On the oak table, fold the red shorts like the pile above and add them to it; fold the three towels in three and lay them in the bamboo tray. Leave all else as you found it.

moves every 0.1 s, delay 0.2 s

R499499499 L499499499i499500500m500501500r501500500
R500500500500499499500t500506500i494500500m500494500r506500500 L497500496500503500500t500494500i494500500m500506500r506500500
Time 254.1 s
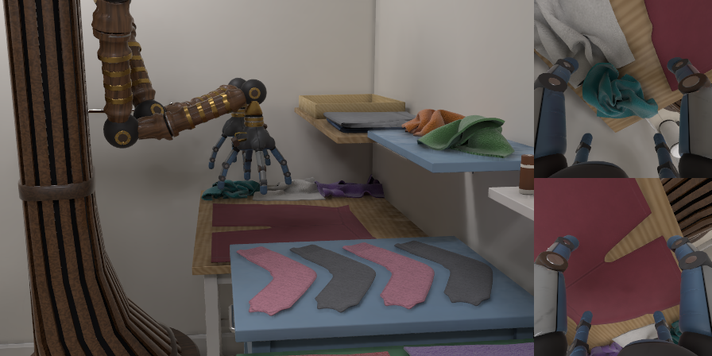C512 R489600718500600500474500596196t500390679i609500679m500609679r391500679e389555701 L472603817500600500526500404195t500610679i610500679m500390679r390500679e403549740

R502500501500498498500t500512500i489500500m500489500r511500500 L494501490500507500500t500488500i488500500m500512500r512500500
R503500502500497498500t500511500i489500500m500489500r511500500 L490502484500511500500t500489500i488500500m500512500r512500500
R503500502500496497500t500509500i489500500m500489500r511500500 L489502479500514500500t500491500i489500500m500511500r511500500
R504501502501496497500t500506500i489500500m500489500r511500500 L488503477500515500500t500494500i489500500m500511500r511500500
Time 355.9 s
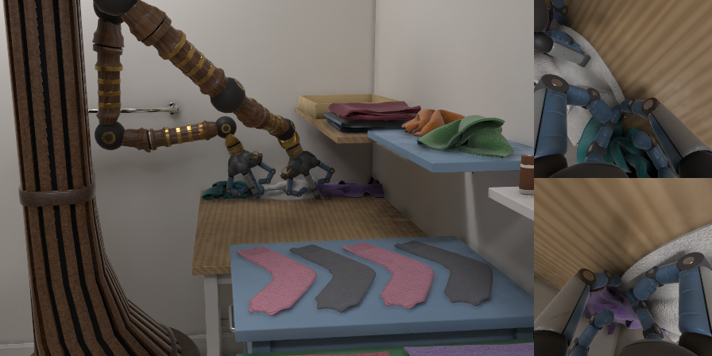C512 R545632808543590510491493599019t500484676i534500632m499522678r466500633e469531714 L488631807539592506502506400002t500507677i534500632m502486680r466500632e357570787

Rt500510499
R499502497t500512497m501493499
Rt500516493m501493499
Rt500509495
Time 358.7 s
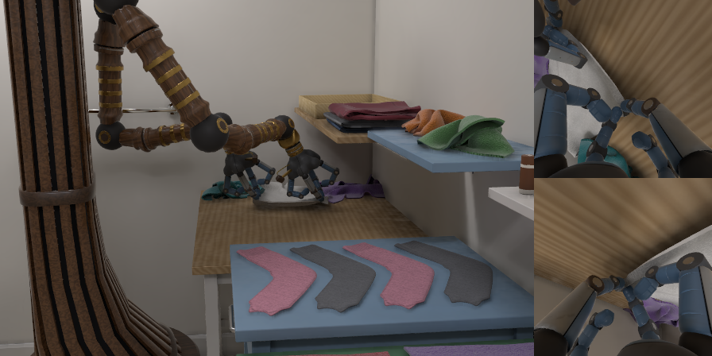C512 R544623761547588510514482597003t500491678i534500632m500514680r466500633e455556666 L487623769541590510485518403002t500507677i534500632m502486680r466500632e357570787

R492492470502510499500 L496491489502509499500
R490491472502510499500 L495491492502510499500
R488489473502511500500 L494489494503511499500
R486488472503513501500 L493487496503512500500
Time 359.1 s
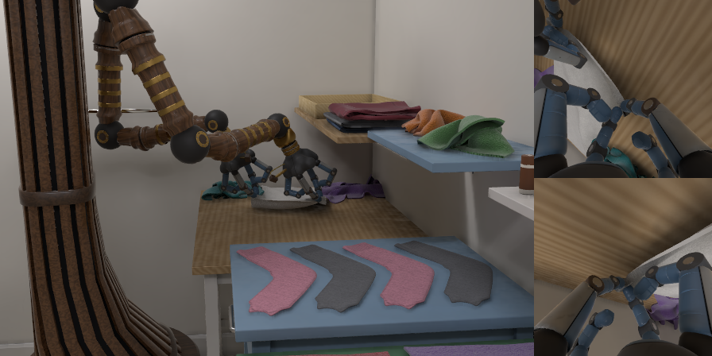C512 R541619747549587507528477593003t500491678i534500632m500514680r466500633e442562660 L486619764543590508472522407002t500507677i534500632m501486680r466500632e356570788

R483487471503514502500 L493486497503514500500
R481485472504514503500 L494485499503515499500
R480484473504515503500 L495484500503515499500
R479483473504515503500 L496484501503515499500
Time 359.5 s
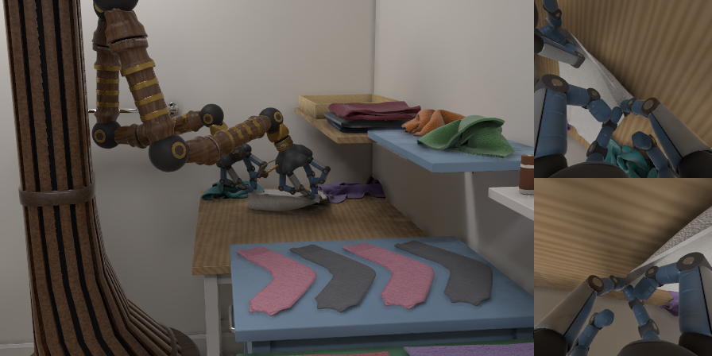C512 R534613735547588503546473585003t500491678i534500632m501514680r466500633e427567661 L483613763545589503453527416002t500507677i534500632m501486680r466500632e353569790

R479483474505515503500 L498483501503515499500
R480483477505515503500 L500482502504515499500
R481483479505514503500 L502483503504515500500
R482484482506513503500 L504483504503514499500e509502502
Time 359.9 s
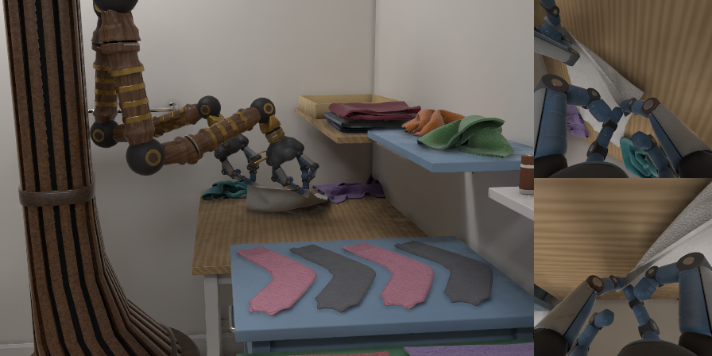C512 R525606724543590501564468570003t500491678i534500632m501513680r466500633e411570668 L482606763547588497436531430002t500508677i534500632m500486680r466500632e352569792

R484484485506513502500 L506483504503514499500e510502501
R485483486506513502500 L508482504504513499500
R485481487508512502500e482498515 L510481505505513499500
R485480488509512501500e480498517 L511481504506514499500
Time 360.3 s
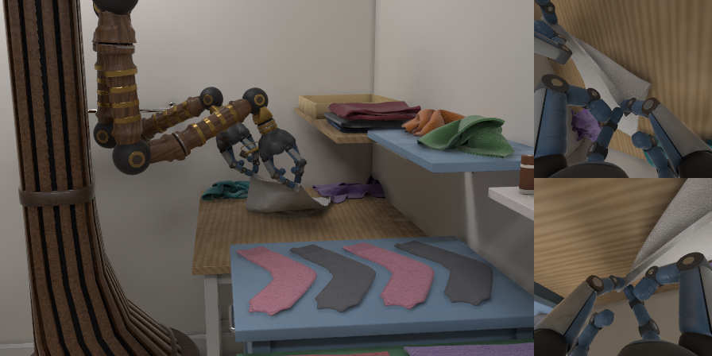C512 R518598717541591502577464553003t500491678i534500632m502513680r466500633e401570674 L485598765547588491423536447002t500508677i534500632m499486680r466500632e356569791

R484479489509512501500e481497516 L512479504506514499500
R483479490510512501500e481497516 L513478503506513499500
R484479491510511500500 L513479503507512498500
R485481493510510499500 L512480502507511498500
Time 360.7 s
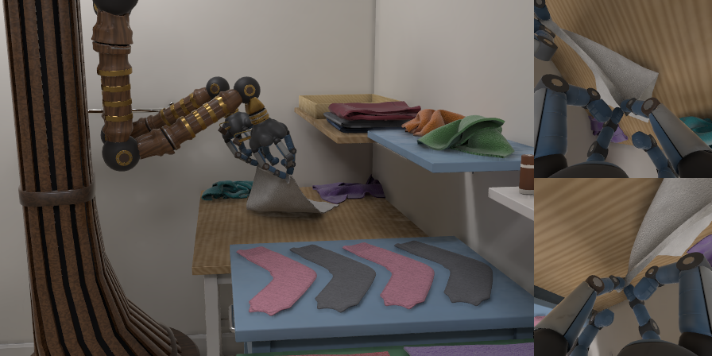C512 R511589712540591509585459532003t500491678i534500632m502514680r466500633e391569682 L491589767546588489414541468002t500508677i534500632m499486680r466500632e365570787

R486483493509509499500 L511481502506510498500
R487485495508507499500 L510484501505509498500
R490487497506506499500 L508487500505507498500
R493491498504504499500 L505491499503504499500
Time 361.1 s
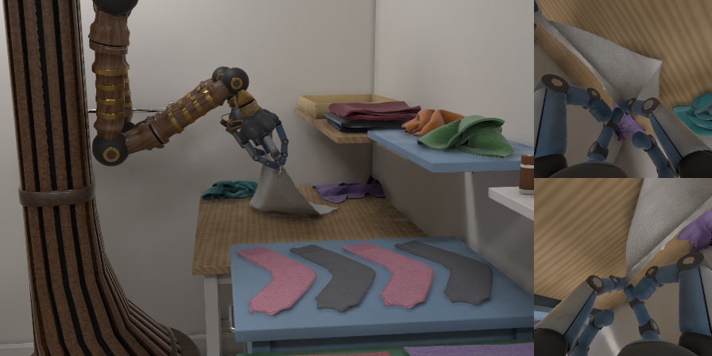C512 R505582710543589517588454514003t500491678i534500632m502514680r466500633e382566690 L496581768547588490412546486001t500508677i534500632m498486680r466500632e373571783

R496495498502503499500 L503494499502502499500
hold
R498499500500500500500
R498499500
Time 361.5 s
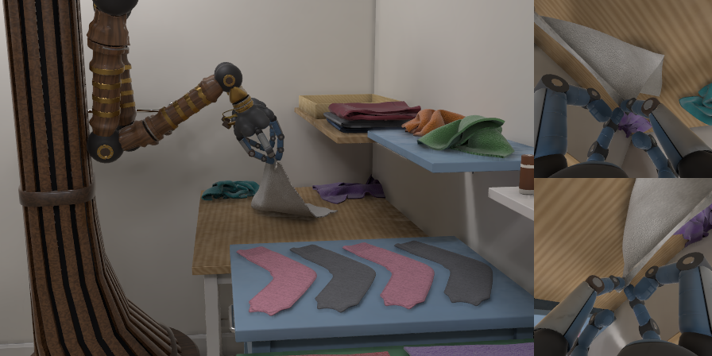C512 R504579710545587518588453508003t500491678i534500632m502514680r466500633e379565692 L498579768548587491412547492001t500508677i534500632m498486680r466500632e375571781

hold
hold
hold
hold
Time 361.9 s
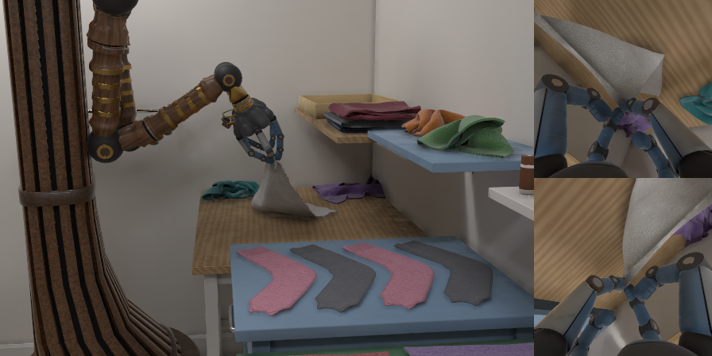C512 R503579710545587518588453509003t500491678i534500632m502514680r466500633e379565692 L498579768548587491412547491001t500508677i534500632m498486680r466500632e375571781

hold
hold
hold
hold
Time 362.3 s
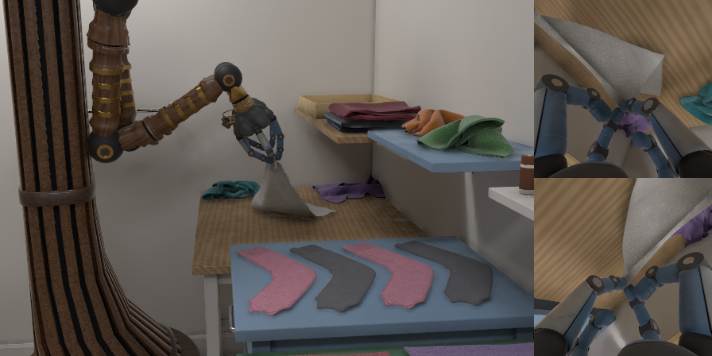C512 R503579710545587518588453509003t500491678i534500632m502514680r466500633e379565692 L498579768548587491412547491001t500508677i534500632m498486680r466500632e375571781

hold
R499498499 L499498500
R499495499e502496501 L499495500e501496500
R500491500e501491501 L499491500e501491500
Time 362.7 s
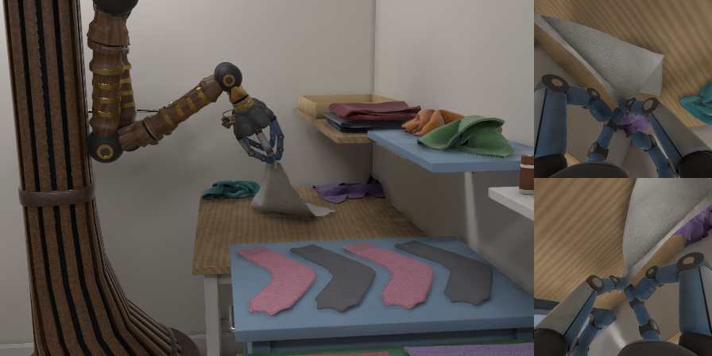C512 R503579710545587518588453509003t500491678i534500632m502514680r466500633e379565692 L498579768548587491412547491001t500508677i534500632m498486680r466500632e375571781

R499487500e501486500 L499487499e500486500
R499482499e501483500 L499483499e501482499
R499478499e503481499 L499478499e502480499
R499474500e505481497 L499474500e504479498
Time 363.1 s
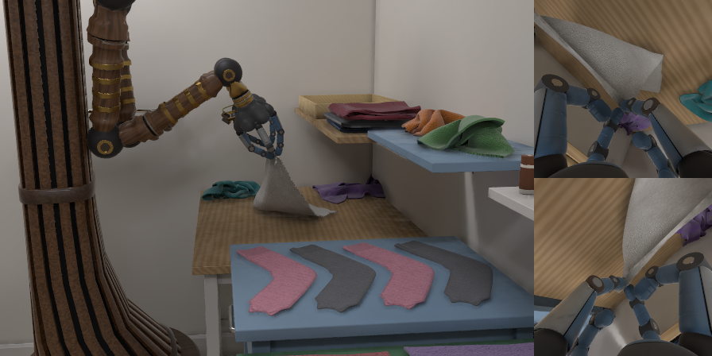C512 R504573710545587518588453509003t500491678i534500632m502514680r466500633e379559692 L498573768548587491412547491001t500508677i534500632m498486680r466500632e375565781

R499475500e504481497 L499475499e503479498
R499477499e503480498 L499477500e502479499
R499479499e502480499 L499478500e502479499
R499479499e502480500 L499478500e501479499
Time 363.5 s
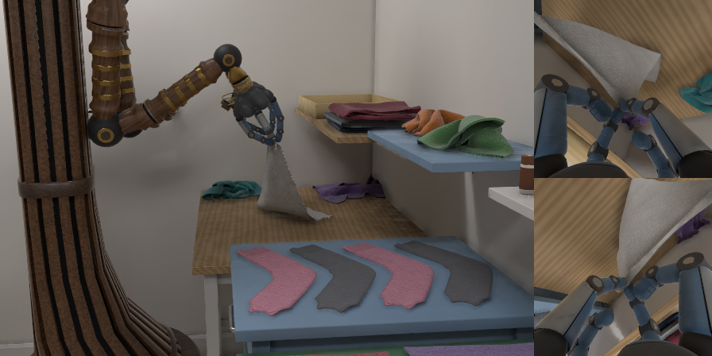C512 R504563710545587518588453509003t500491678i534500632m502514680r466500633e380551692 L498563768548587491412547491001t500508677i534500632m498486680r466500632e376556781

R499480500e501480500 L499480500e500480500
R499480500e501480500 L499480499e501480500
R499480500e501480500 L499480499e501480500
R499479499e502480499 L499479500e501480499
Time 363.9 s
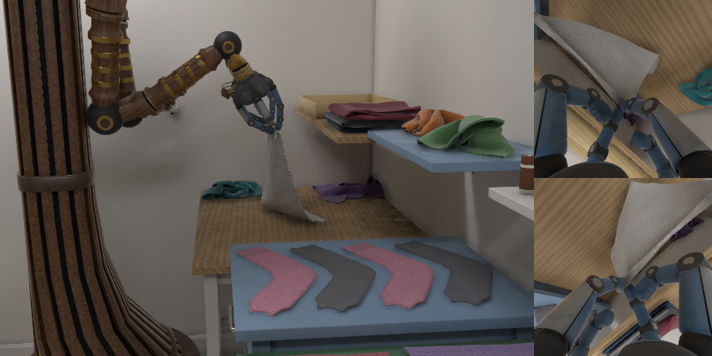C512 R504554710545587518588453509003t500491678i534500632m502514680r466500633e380542692 L498554768548587491412547491001t500508677i534500632m498486680r466500632e376547780

R499479499e501480499 L499480500e501480499
R499480499e501480499 L499480500e500480500
R498480500e501480499 L499479499e501480500
R498480500e501480500 L499479499e501480500
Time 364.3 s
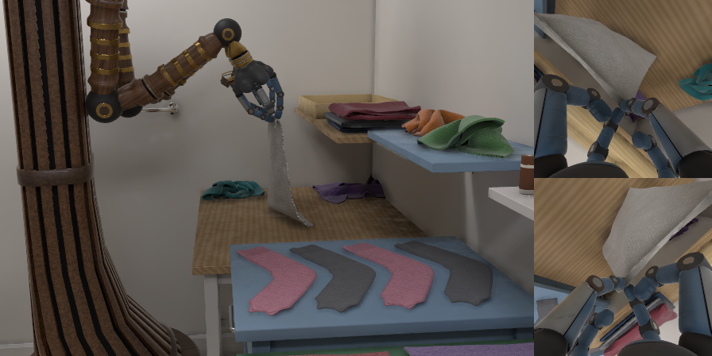C512 R504545710545587518588453509003t500491678i534500632m502514680r466500633e380533692 L498545768548587491412547491001t500508677i534500632m498486680r466500632e376538780

R499479499e502480499 L499479499e501480499
R499479499e502480499 L499479500e501479499
R499479499e502480499 L499479500e501479500
R499479500e501480500 L499480499e501480500
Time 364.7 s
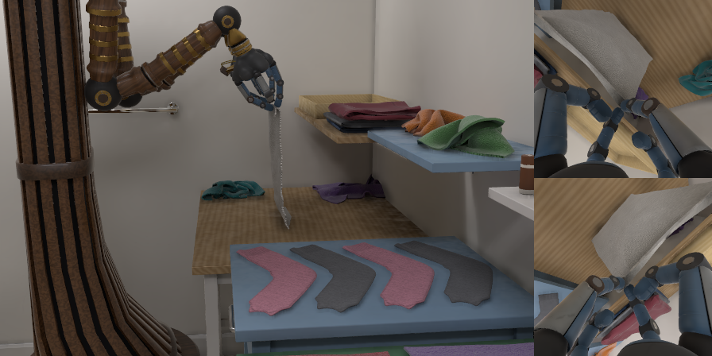C512 R504536710545587518588453509003t500491678i534500632m502514680r466500633e380524692 L498536768548587491412547491001t500508677i534500632m498486680r466500632e376529780

R499480500e501480500 L498480499e500480500
R499480499e501480500 L498480500e500480500
R499479499e502480499 L499479499e501480499
R499479499e502480499 L499479499e502480499
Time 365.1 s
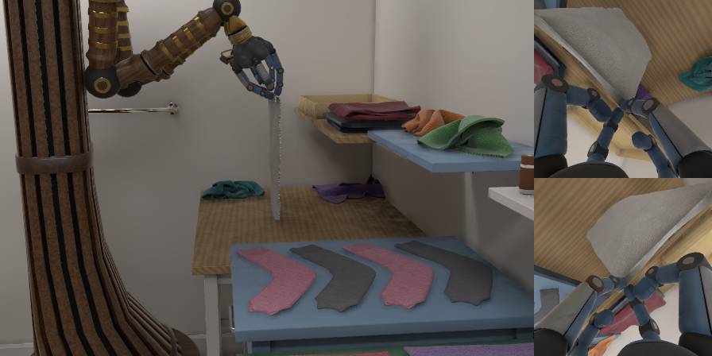C512 R504527710545587518588453509003t500491678i534500632m502514680r466500633e380515692 L498527768548587491412547491001t500508677i534500632m498486680r466500632e376520781

R499480499e501480499 L499479500e502480499
R499482500e500480500 L499482500e500480500
R498486500e497479502 L499486500e497480502
R498491499e498486501 L498491499e498486501
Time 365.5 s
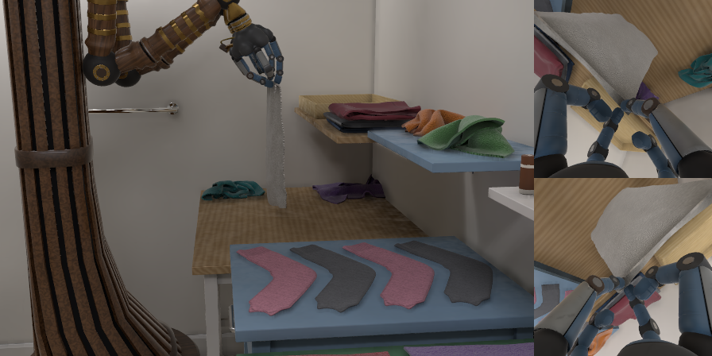C512 R504520710545587518588453509003t500491678i534500632m502514680r466500633e380508692 L498519768548587491412547491001t500508677i534500632m498486680r466500632e376514781

R499495499e501495500 Le500495500
R499498500 L499498500
hold
hold
